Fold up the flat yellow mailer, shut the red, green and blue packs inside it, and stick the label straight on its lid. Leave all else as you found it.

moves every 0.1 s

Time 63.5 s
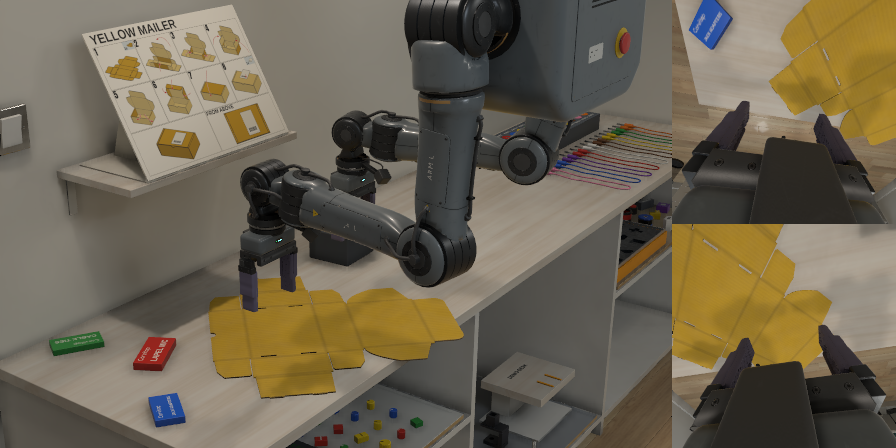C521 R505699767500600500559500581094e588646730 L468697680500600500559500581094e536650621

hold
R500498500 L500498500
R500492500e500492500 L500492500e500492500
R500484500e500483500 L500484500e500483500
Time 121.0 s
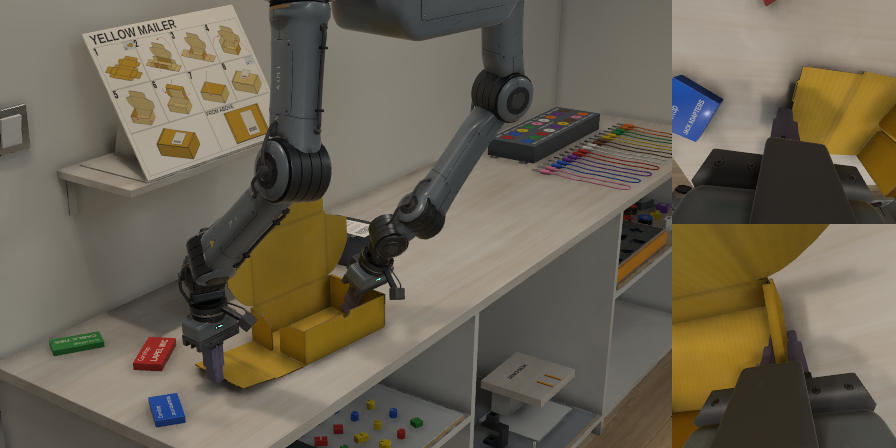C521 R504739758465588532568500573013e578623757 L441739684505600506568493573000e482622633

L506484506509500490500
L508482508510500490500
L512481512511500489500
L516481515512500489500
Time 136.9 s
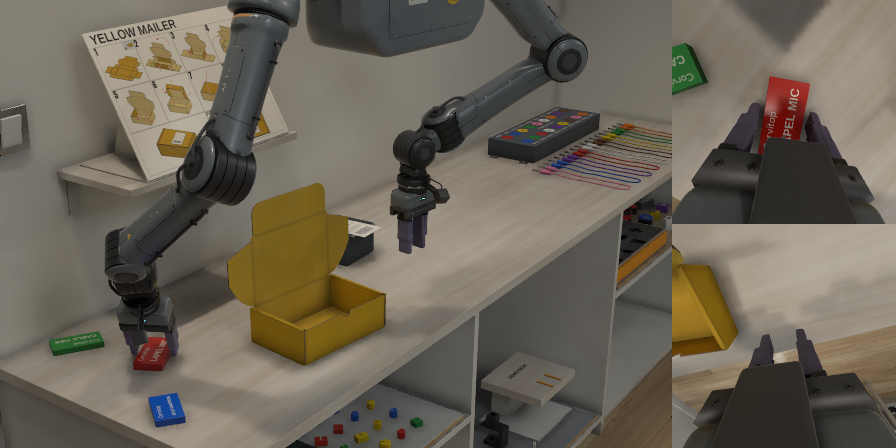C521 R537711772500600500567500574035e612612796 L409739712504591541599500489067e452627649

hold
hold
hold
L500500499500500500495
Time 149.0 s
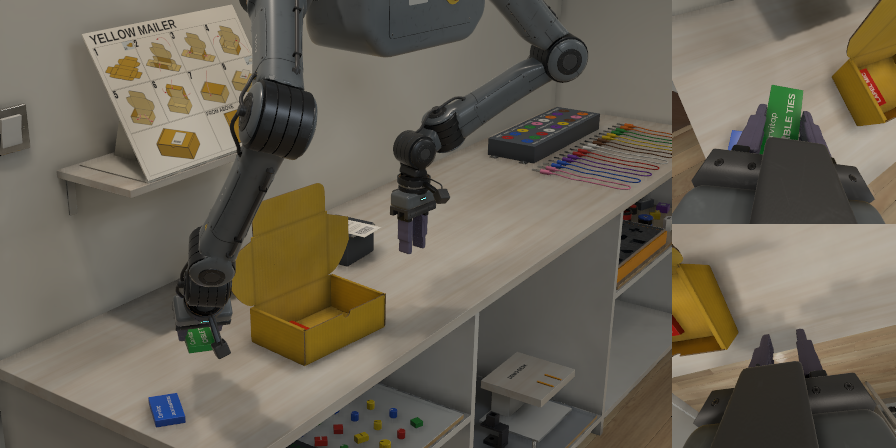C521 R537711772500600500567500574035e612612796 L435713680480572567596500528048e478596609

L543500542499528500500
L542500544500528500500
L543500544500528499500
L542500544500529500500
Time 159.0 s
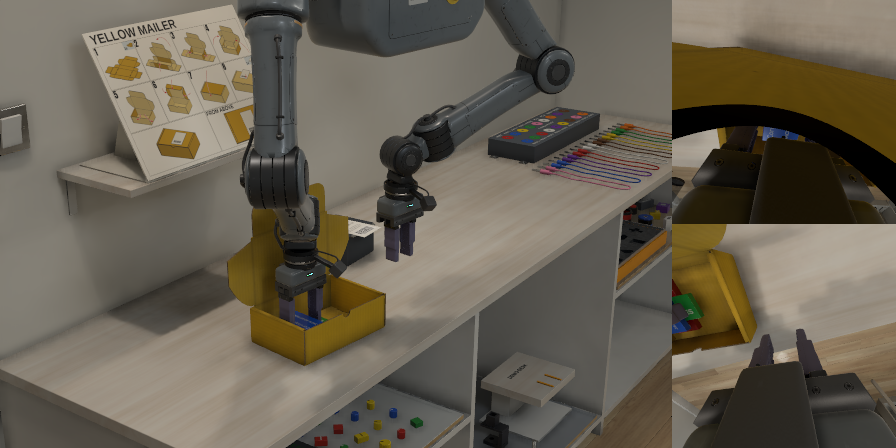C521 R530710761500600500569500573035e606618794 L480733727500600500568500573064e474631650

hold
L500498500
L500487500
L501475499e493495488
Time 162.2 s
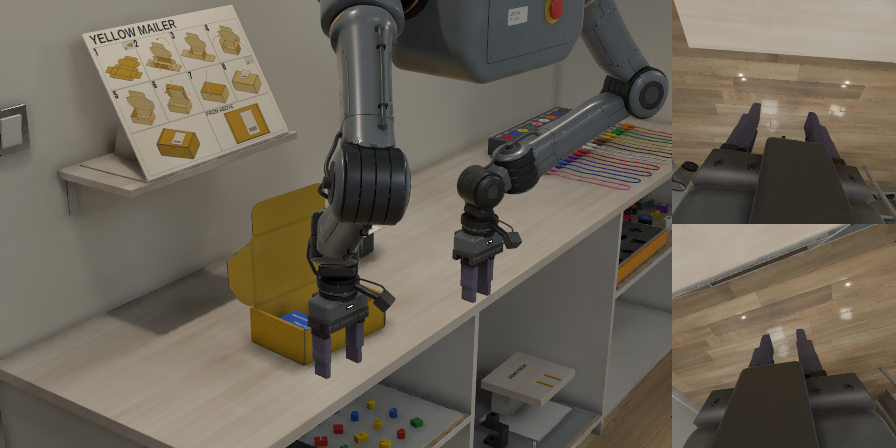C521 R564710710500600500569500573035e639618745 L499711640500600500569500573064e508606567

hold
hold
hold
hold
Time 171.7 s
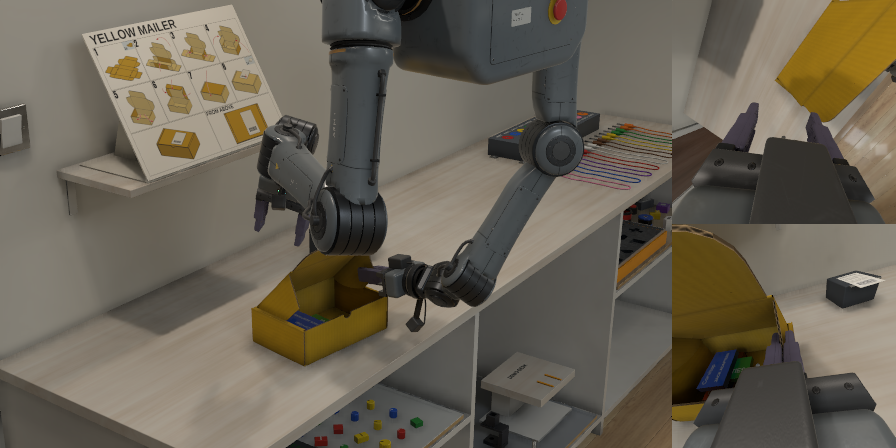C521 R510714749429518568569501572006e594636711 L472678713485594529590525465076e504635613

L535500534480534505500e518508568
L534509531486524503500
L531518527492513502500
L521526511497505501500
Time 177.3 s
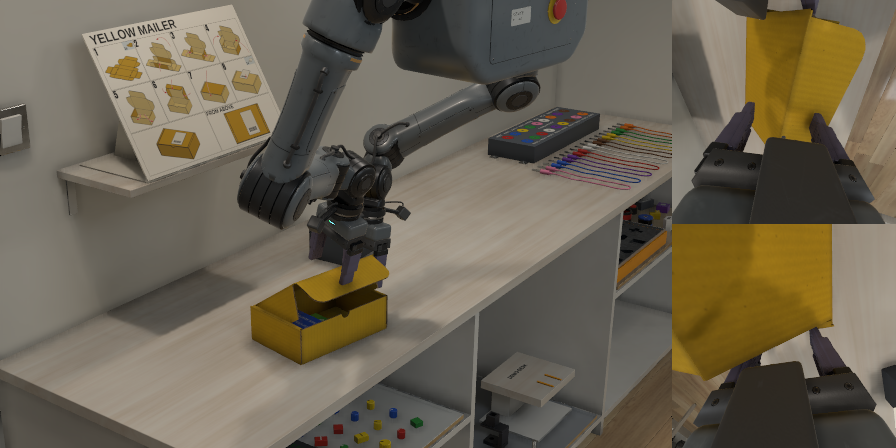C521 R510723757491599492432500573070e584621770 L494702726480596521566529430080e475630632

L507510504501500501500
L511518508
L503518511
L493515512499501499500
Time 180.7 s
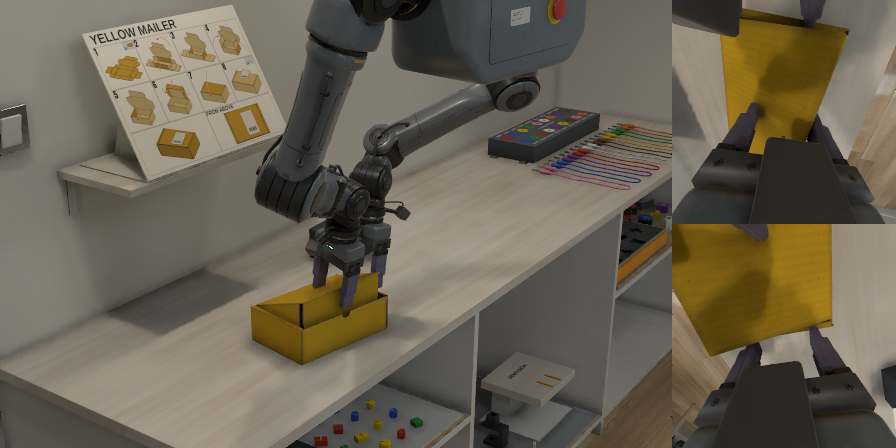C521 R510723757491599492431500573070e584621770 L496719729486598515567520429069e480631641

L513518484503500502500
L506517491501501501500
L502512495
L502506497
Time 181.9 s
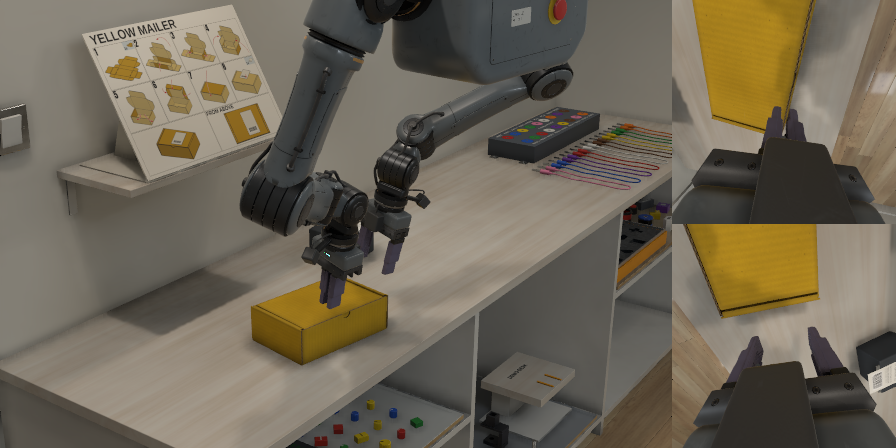C521 R518715764475597508431477569059e604615776 L493715711488598514568518429003e476630624

R518492519517496518500 L479492464496500497500
R518491520517497519500e537487499 L479492465495500496500e504496472
R520492520517497520500e536496488 L480492463495500496500e505496474
R521491523520496521500e532502480 L477491460495500496500
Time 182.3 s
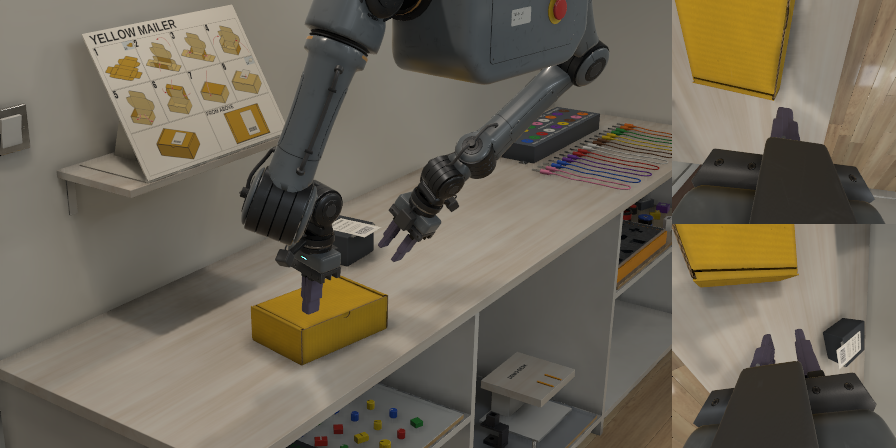C521 R526712772449582527439443556032e620609776 L484710695493599508568510427000e478628610

R523490526522496523500e524506479 L475490455495499496500
R525489527524496525500 L477490459495499496500
R526488527524496525500 L481493467495500496500
R522489523521496521500 L489496481
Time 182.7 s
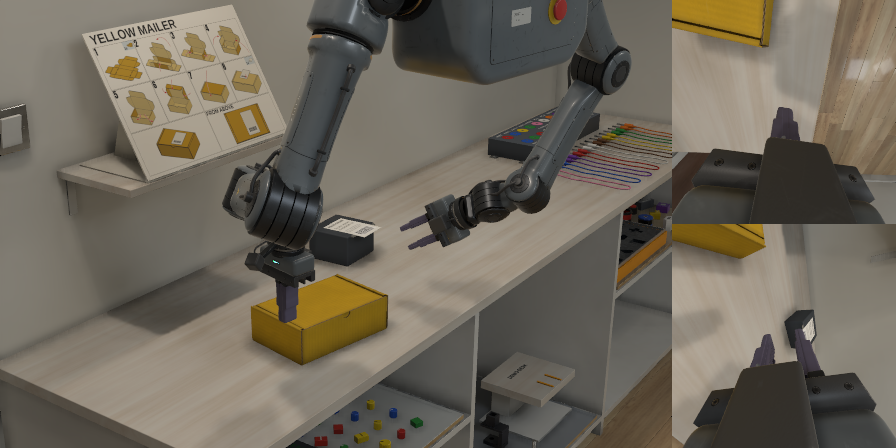C521 R536707784423546545463412528032e628613768 L475706677500600501569501428000e479626601

R517491518516497516500 L496499493
R510495510510498510500
R504498504
R500500501501500501500
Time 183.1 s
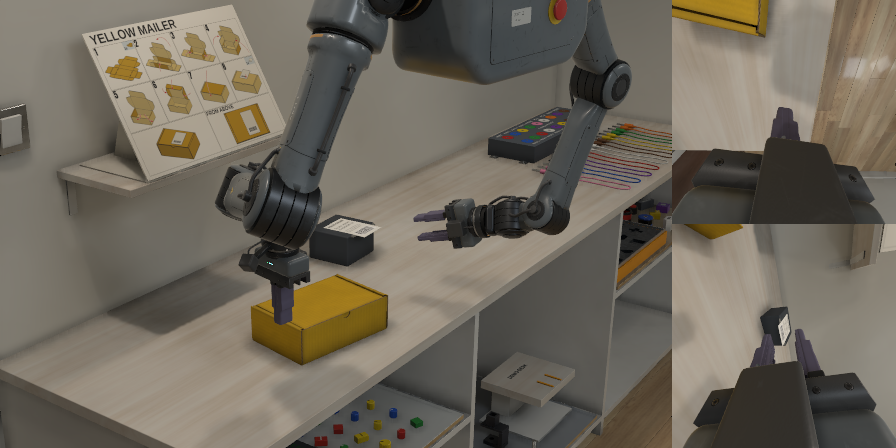C521 R541705789416526547477404513032e627618762 L474706675500600500569500427000e479626600

R500500501
L500500500
hold
B502499500
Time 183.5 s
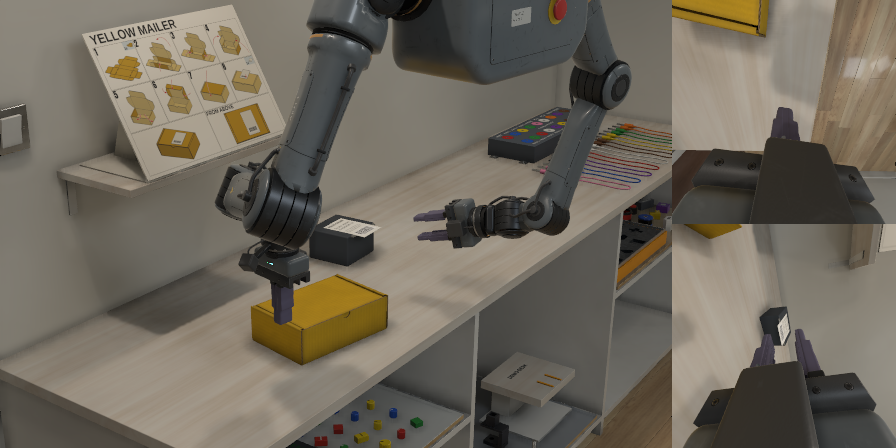C521 R541704789416526548478403513032e627618761 L474706676500600500569500427000e479626600

B511497498
B525493494
B539488491
B549485490
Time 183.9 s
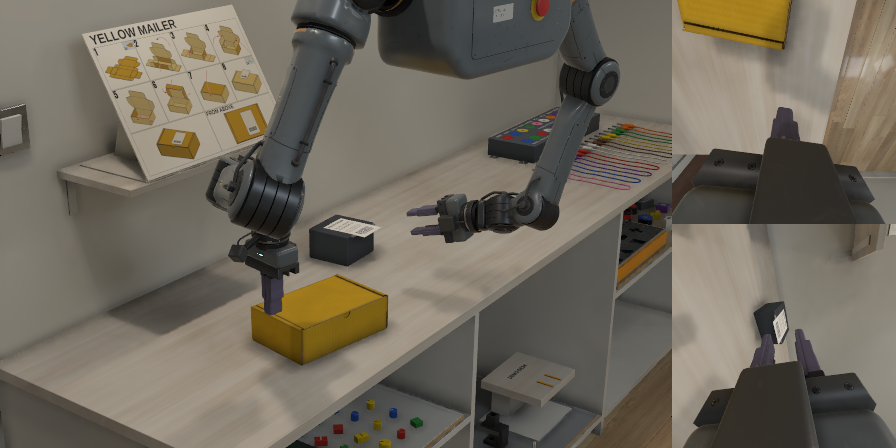C521 R538705798417526549478403513032e623618769 L469706685500600500568500426000e473626610

B552484489
B550485489
B542487491
R501501498 B529491494
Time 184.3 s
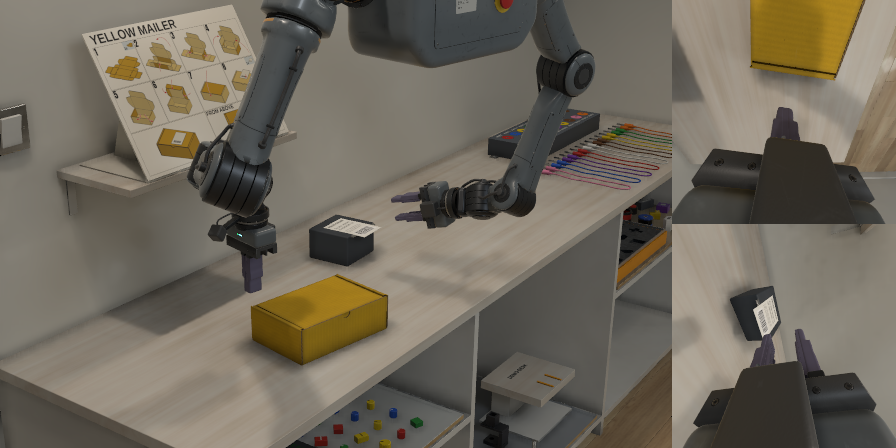C521 R530704821418526552478403514032e615618787 L457706711500600500565500424000e460626633

B514496497
hold
hold
hold
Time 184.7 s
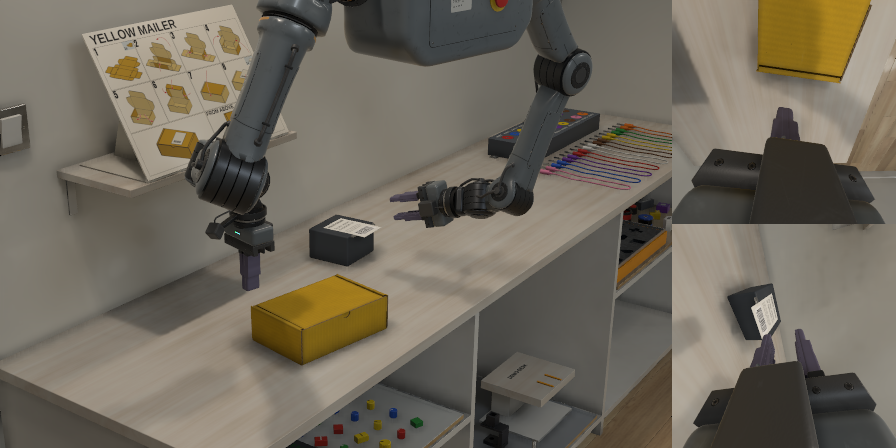C521 R530705821418526552478403514032e614618790 L457706712500600500565500424000e458626637

hold
hold
hold
R499520501
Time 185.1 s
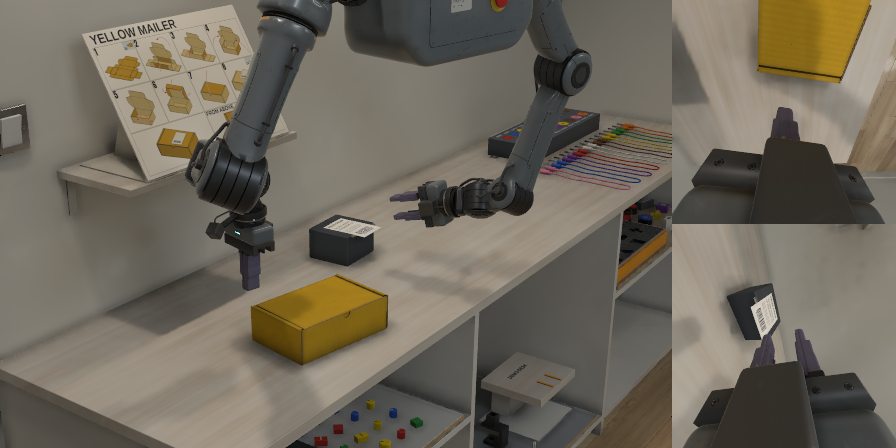C521 R530705822418526552478403514032e614618790 L457706712500600500565500424000e458626637

R496538502
R490536502
R489525506
R494513507
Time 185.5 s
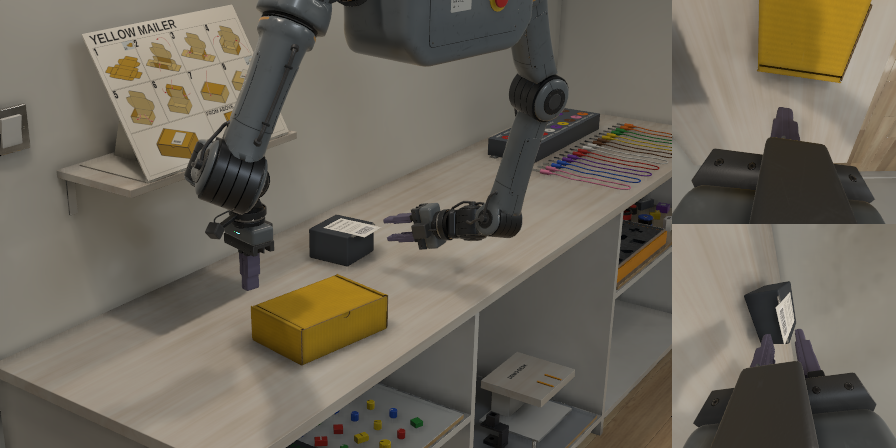C521 R526719824418525552479403514032e600628779 L456706712500600500565500424000e458626637

hold
hold
hold
hold
hold
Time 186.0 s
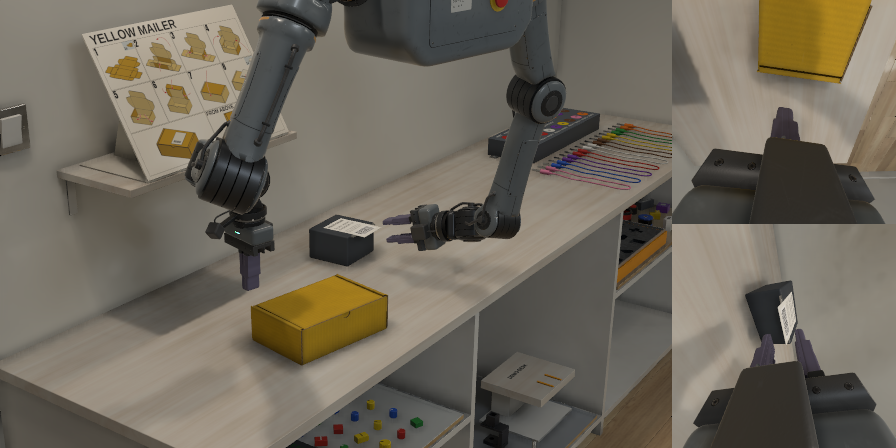C521 R526720824418526552478403514032e599629779 L457706712500600500565500424000e458626637

R500500499
hold
hold
hold
R493503506
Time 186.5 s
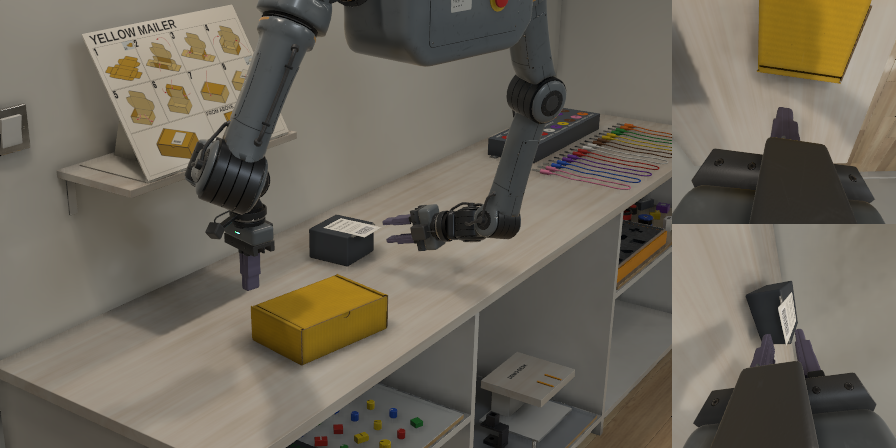C521 R526720824419526552478403514032e599629779 L457706712500600500565500424000e458626637

R486506512
R481505514
R482504513
R485503511
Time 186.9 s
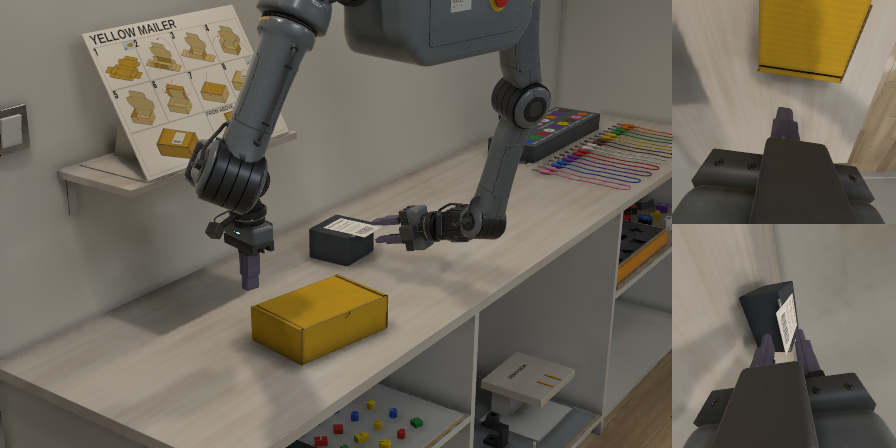C521 R519722829418526552478403514032e590631777 L457706712500600500565500424000e458626637

R488501508
R493500504
hold
hold
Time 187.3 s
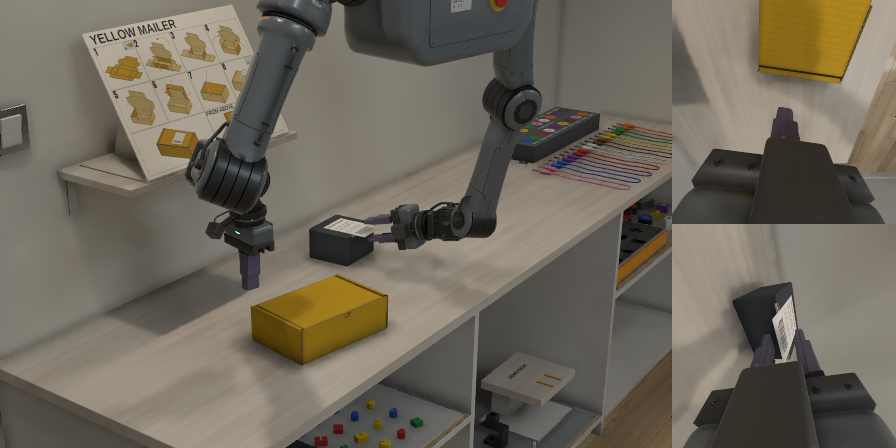C521 R515722831418526552478403514032e587632777 L457706712500600500565500424000e458626637

R501500500500500500468
hold
hold
hold
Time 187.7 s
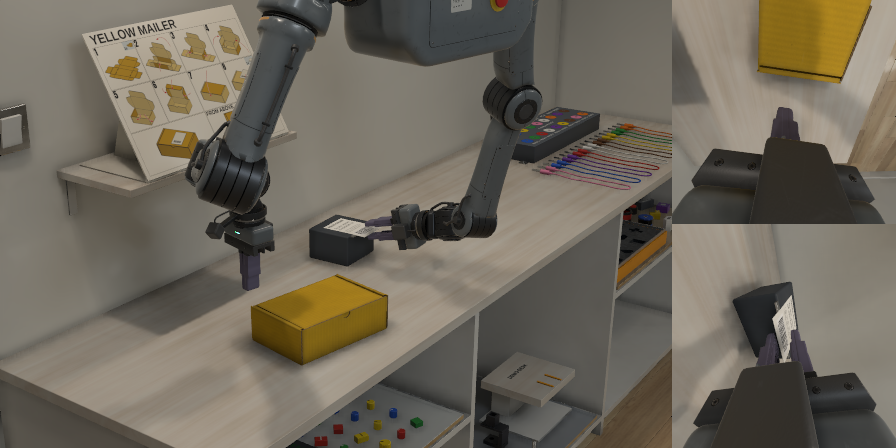C521 R516722831419526552478403514013e587632777 L457706712500600500565500424000e458626637

hold
hold
R500502500
R500496500
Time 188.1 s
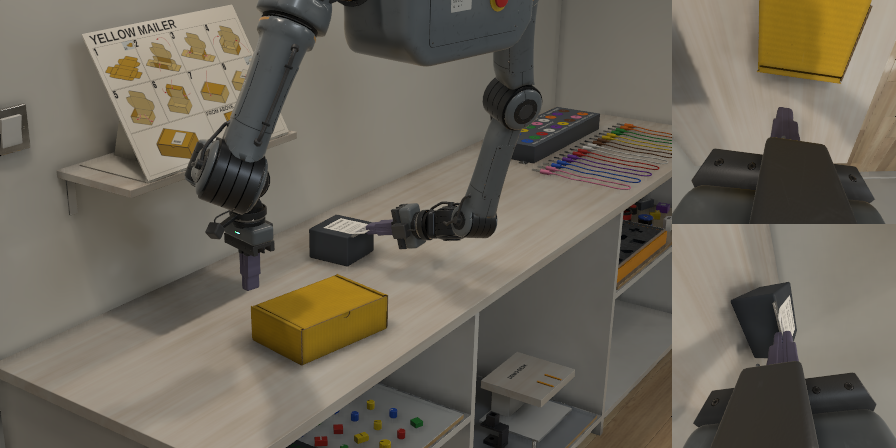C521 R516721831418525552479403513000e587632777 L457706712500600500565500424000e458626637

R500489500
R500485500
R501484499
R503480497
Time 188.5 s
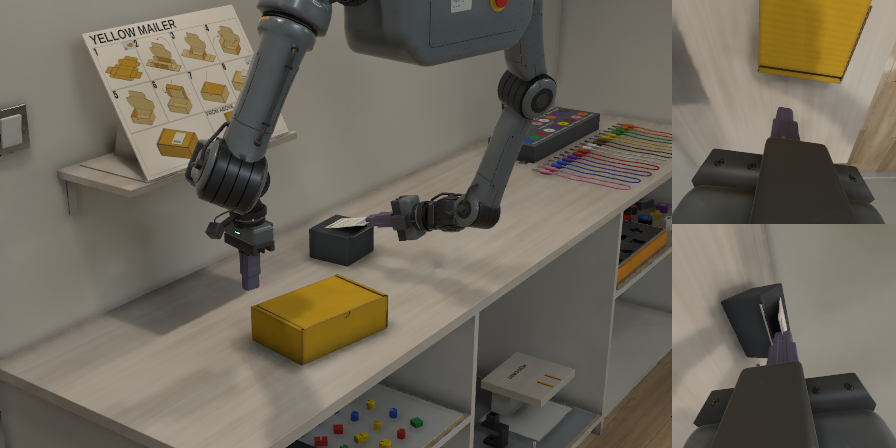C521 R516715831419526552478403514000e596627785 L457706712500600500565500424000e458626637

R505476497e524482521
R506474497
R505475497
R502484498
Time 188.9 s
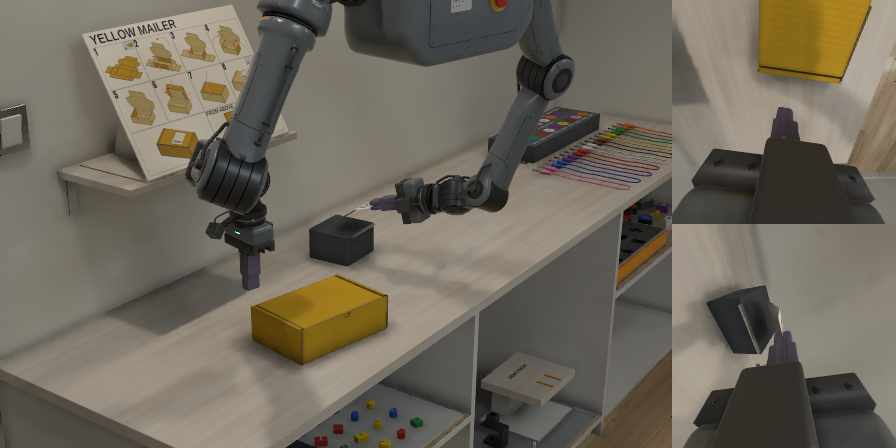C521 R518705830419526552478403514000e607619793 L457706712500600500565500424000e458626637

R500495499
hold
R500500500
B499500499
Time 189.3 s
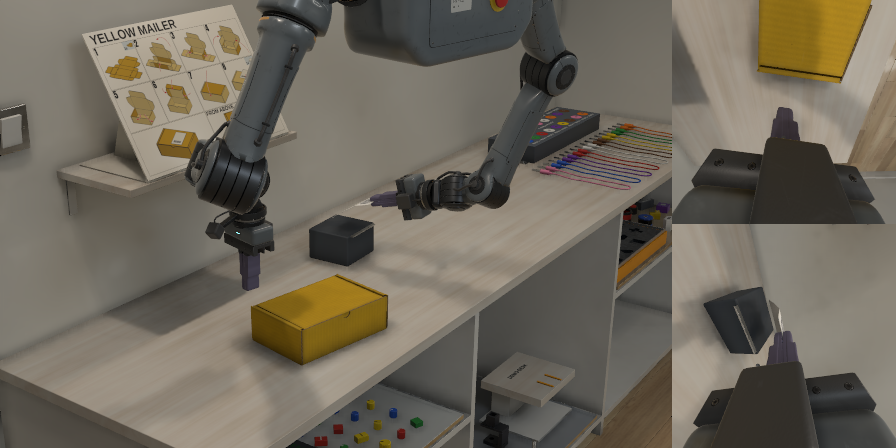C521 R518703829419526552478403514000e607619794 L457706712500600500565500424000e458626637

B496503492
B490507478
B484511462
B479515449
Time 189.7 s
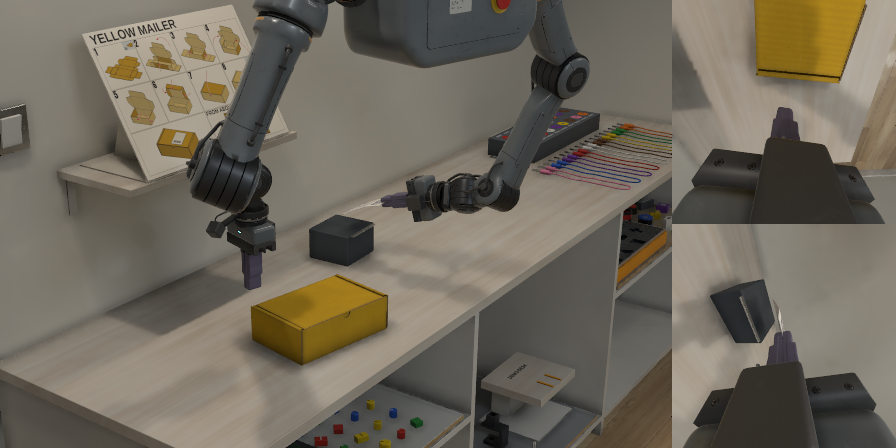C521 R527703826422526557479403515000e614618785 L458706713500600500560500420000e455626637

B475519439
B472521433
B471522431
B472521434
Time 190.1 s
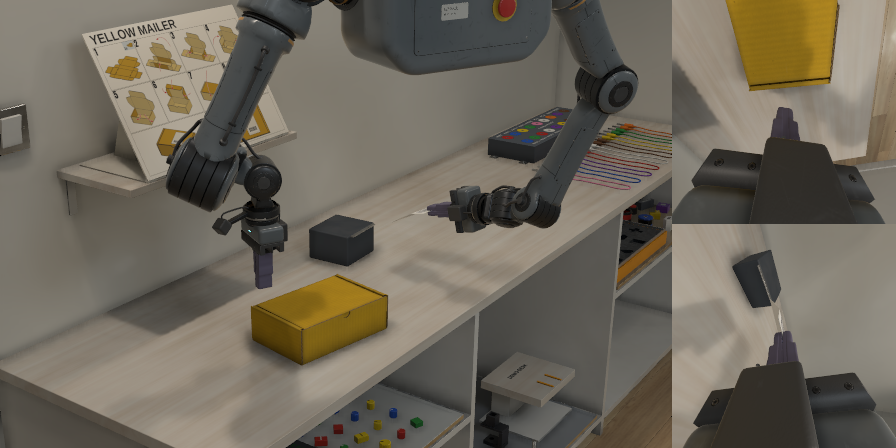C521 R554703811435526571482403519000e630618753 L463706714500600500543500410000e445626641

B475519440
B479515449
B484511461
B490507476
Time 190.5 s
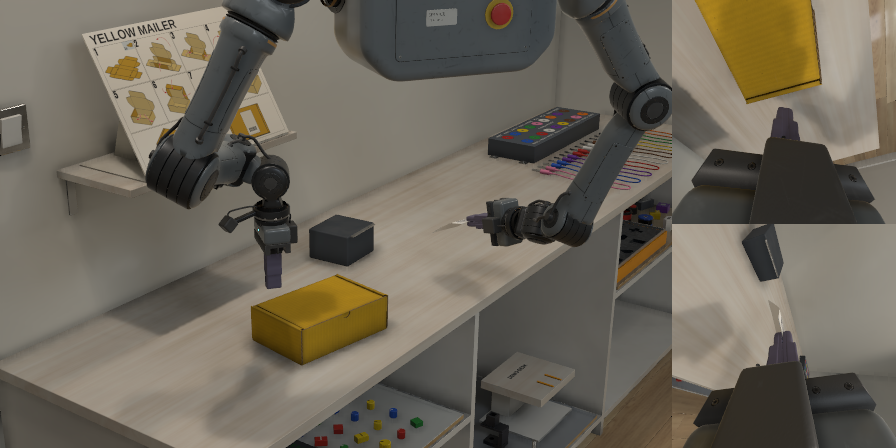C521 R572703795447526581486403522000e639618726 L468706713500600500528500404000e438626645

B497503491
hold
hold
hold
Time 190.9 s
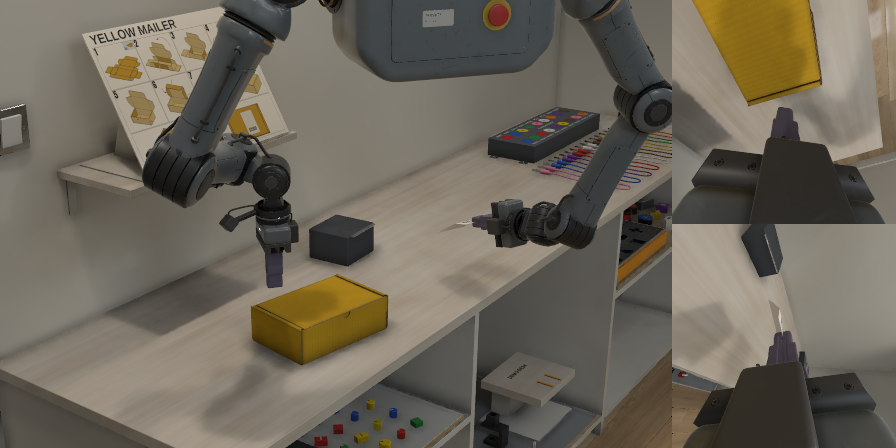C521 R573703794448526582486403522000e639619724 L468706714500600500526500404000e437626645

hold
hold
R497500498 L500500504500498500500
R482501487500499500500 L503502522500486500500
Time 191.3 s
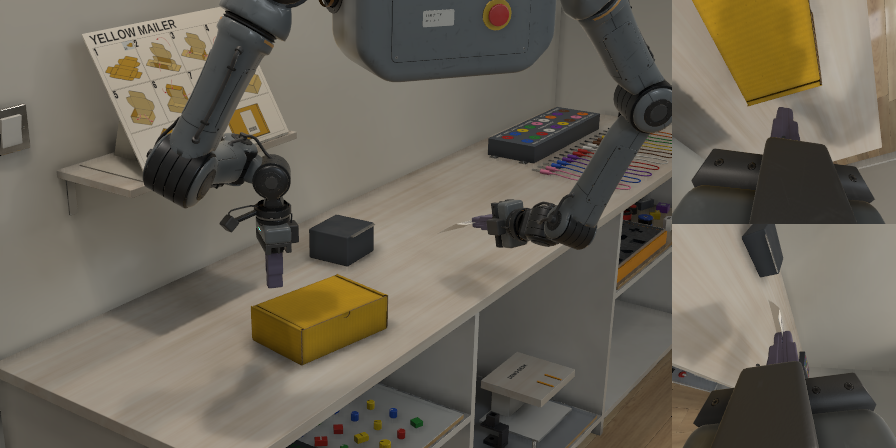C521 R573703794448526582486403522000e639619724 L468706714500600500527500404000e437626646

R466501475 L505504540500473500500
R459501470500498500500 L506503541500469500500
R458502468500497500500 L505502531500471500500
R459502468500497500500 L503501516500483500500
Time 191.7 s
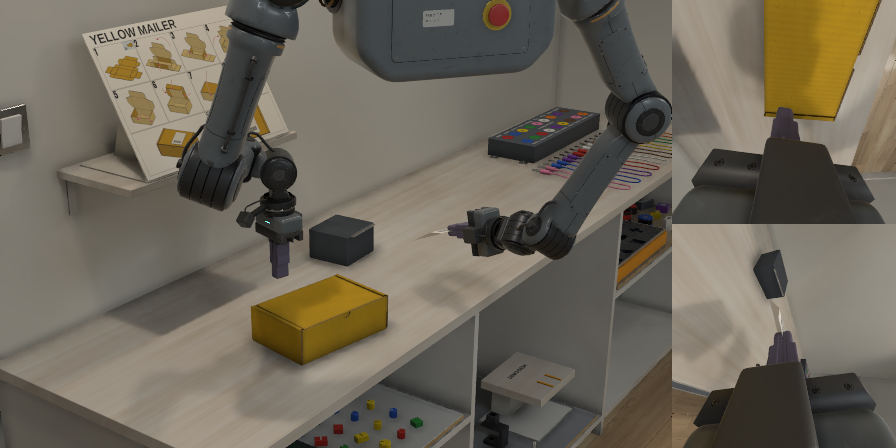C521 R557704781446526580485403521000e634623720 L470707731500600500565500424000e449632657

R459501469500496500500e482511493 L500500504500494500500
R458501469500496500500e480511494
R458501470500497500500e478512491
R459502469500497500500e477513489 L500500500
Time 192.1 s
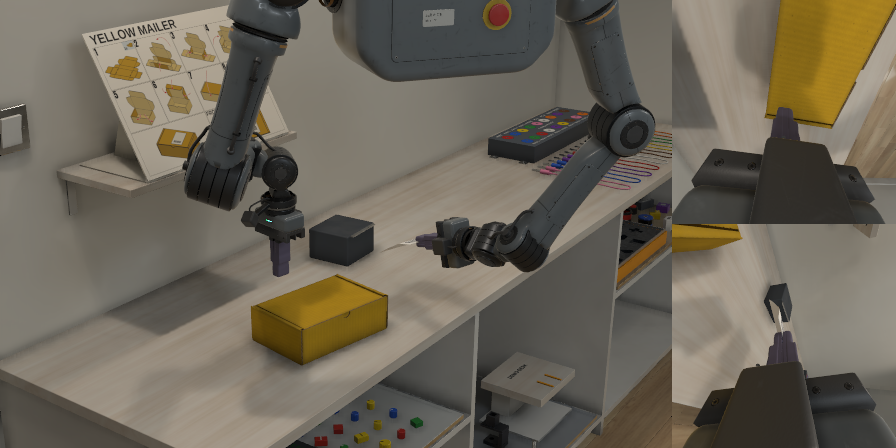C521 R541704769442526577484403521000e625628716 L470707732500600500569500428000e450632658

R459502469500496500500
R459501470500496500500
R459501470500497500500
R459502469500497500500
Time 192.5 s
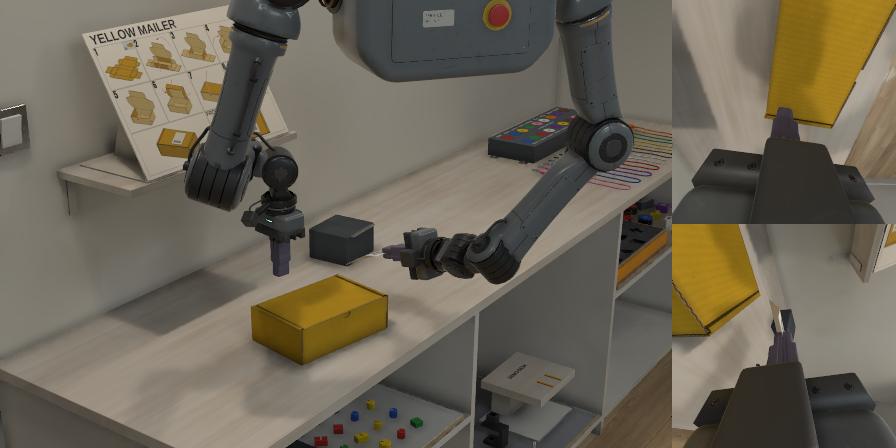C521 R523705755438526574483403520000e614633709 L470707732500600500569500428000e450633658

R459501469500497500500
R459501469500497500500
R460502470500497500500e467505486
R468501476e472503489
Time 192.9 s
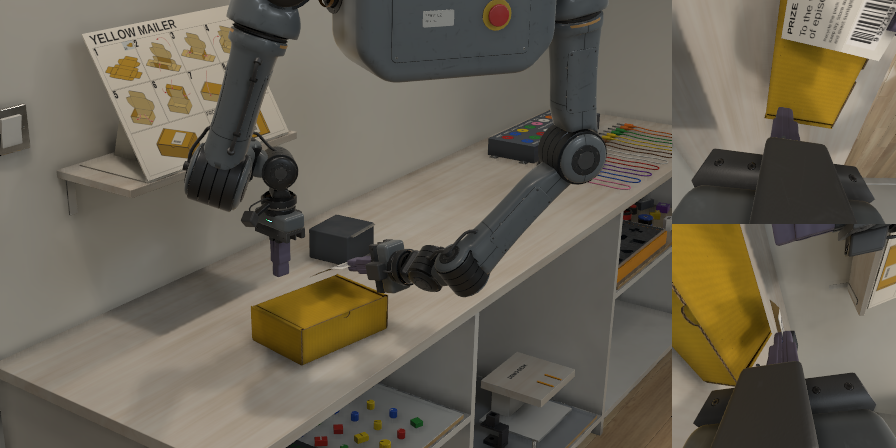C521 R503706739435526571482403519000e600637702 L470707732500600500569500428000e450633658

R477500484500498500500e479501490
R488501491
hold
hold
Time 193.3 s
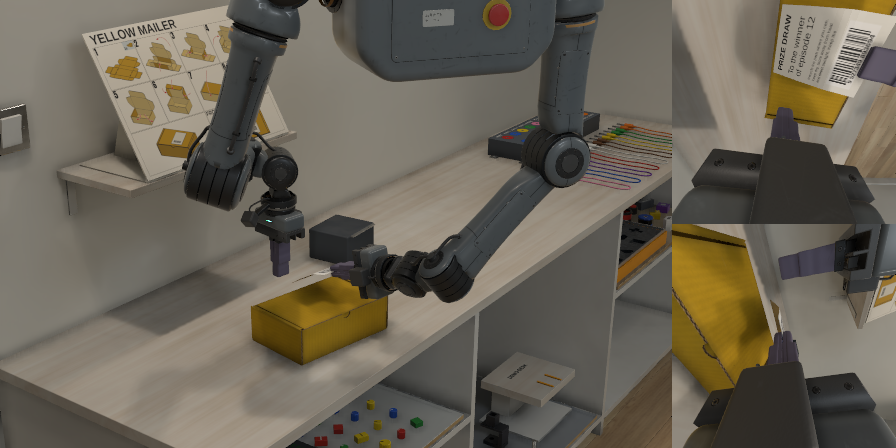C521 R497706734433526570482403518000e594637699 L470707732500600500569500428000e450632658

hold
hold
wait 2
L500500501
hold
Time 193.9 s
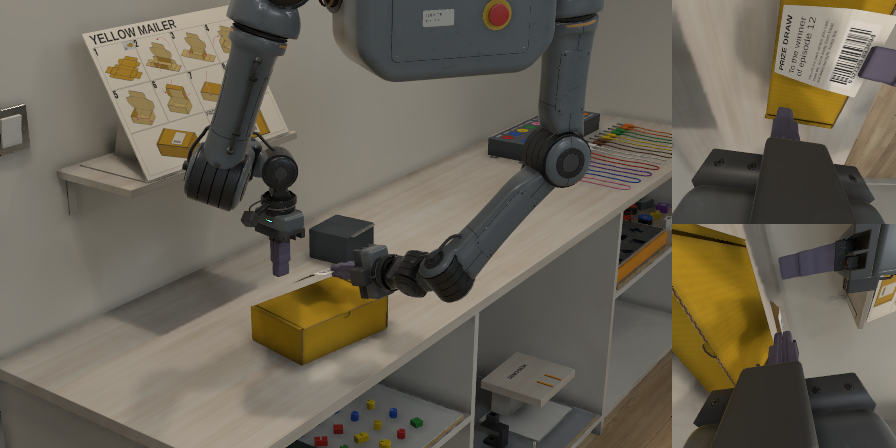C521 R497706734433526570482403518000e594637699 L470707732500600500569500428000e450632658

hold
hold
R502509498
R504518495 L502501501
R504518494 L510502509
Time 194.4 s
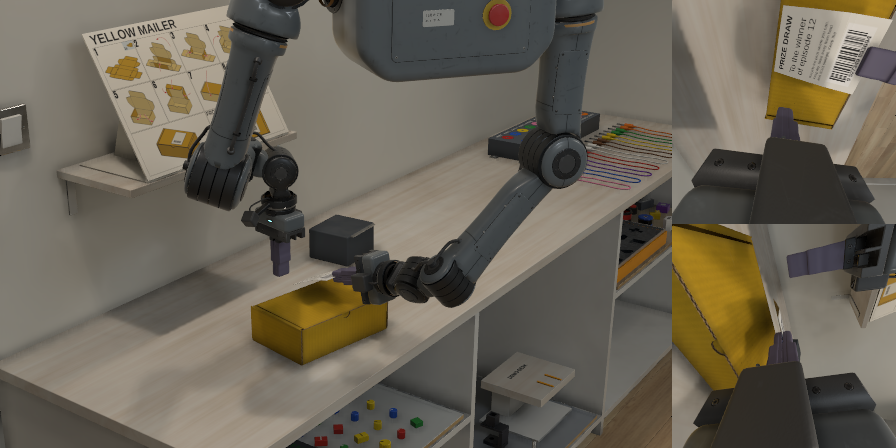C521 R498710733433526570482403518000e592637696 L470708732500600500569500428000e450632659

R504515495 L519503518
R505514497 L525503523
R504513496 L525504522
R503512495 L523508520
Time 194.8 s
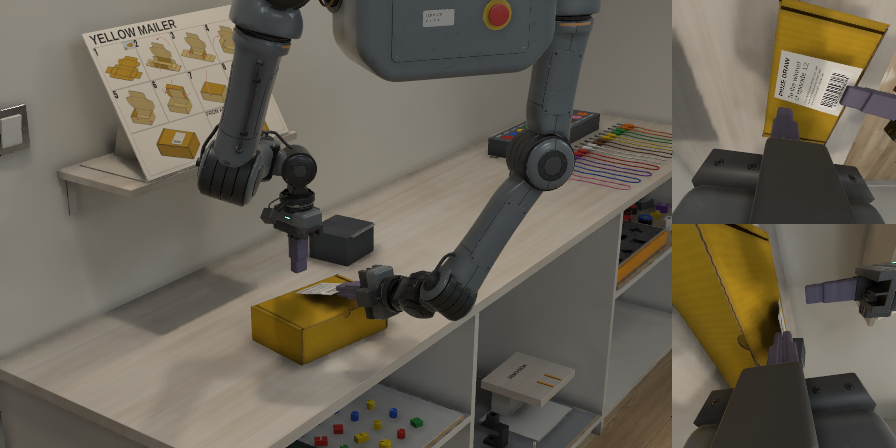C521 R500716731433525570482403518000e585636692 L480709741500600500569500428000e455633667

R502510497 L520513518
R501506499 L512521511
L504527504
L500526500
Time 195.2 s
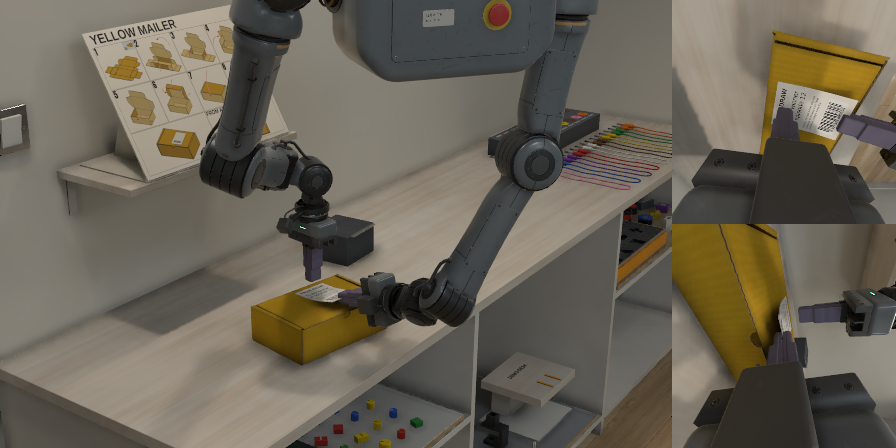C521 R500719731433526570482403518000e581635689 L485718746500600500569500428000e454632675

R500500500500500500514 L500520500
R500500500 L500511500
R500499499
R501497498
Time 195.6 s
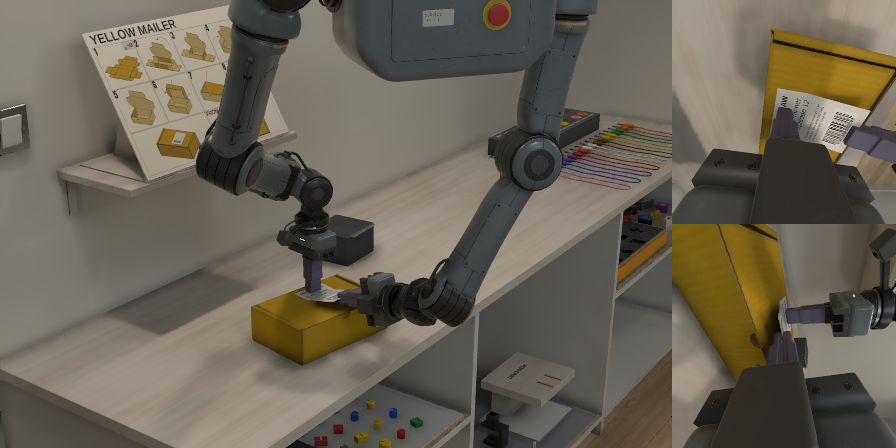C521 R500719731433525570482403518000e581635689 L485723746500600500569500427000e453631676

R503496496 L500501499500500500526
R509497490 L501493498
R514496485 L504484496
R517496481 L512481487
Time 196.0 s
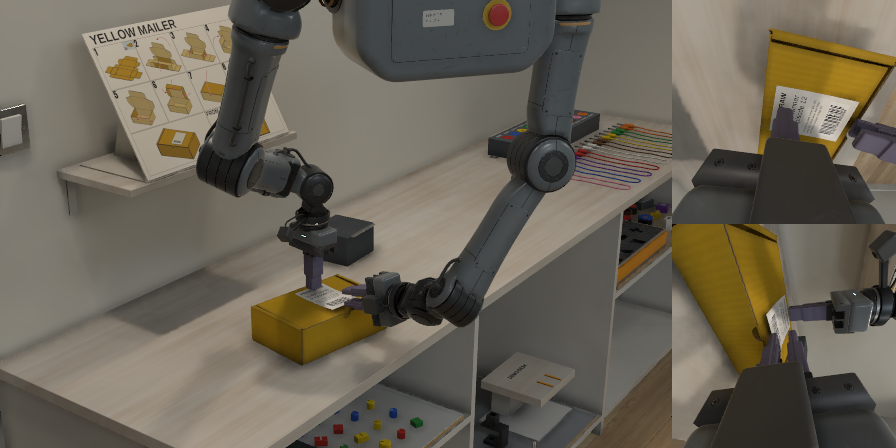C521 R503717728433526570482403518014e587636689 L485721746500600500569500427000e454632674

R520495481499500500536 L520486478
R525490486497500498500e540501512 L522497475
R530485494495500495500e553499525 L519507479
R532483499493500493500e554494525 L511514490
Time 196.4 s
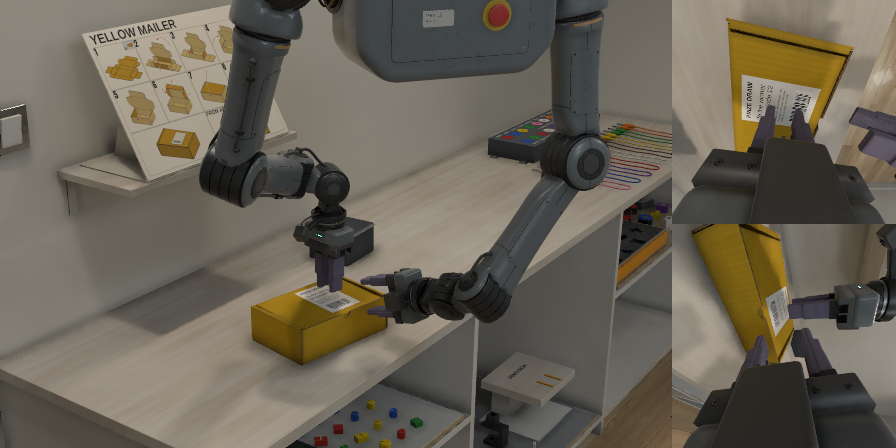C521 R515713721435532569478405523050e604636694 L495718736500600500569500427026e456634667

R530483498492500493500e548490521 L504516496
R525485498493500494500 L499514499
R520488498494500495500 L499510500
R511493499496500497500 L500505500
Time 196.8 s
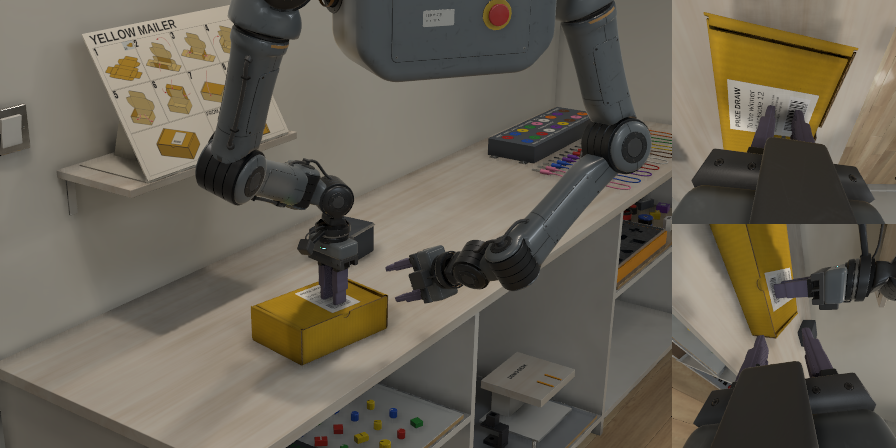C521 R526706720439546565469411533050e622632702 L495723736500600500569500427026e454633669

hold
hold
hold
hold
R511494510500500500540 L498481493500500500540
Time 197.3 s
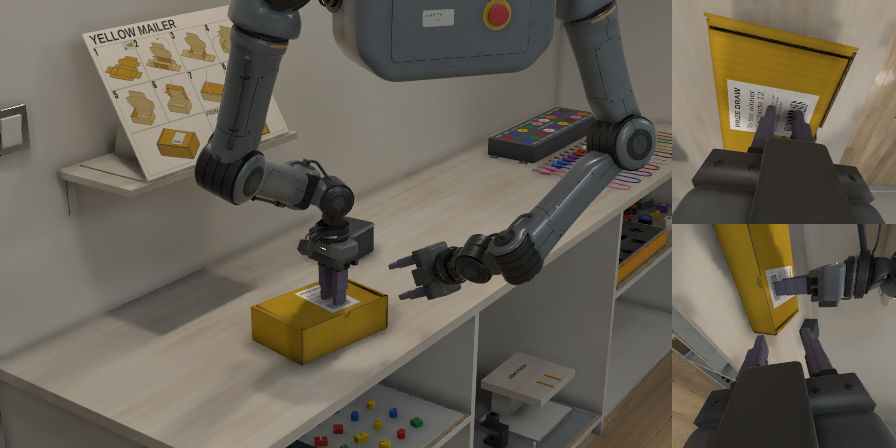C521 R527706720439547564468412534050e623631702 L495723736500600500569500427026e454633669

R523489520500500500540 L494462484500500500540
R528487524500500500540 L487464471500500500540
R525487522500500500540 L479476458499500500540
R519489518500500500535 L475482451499500500540
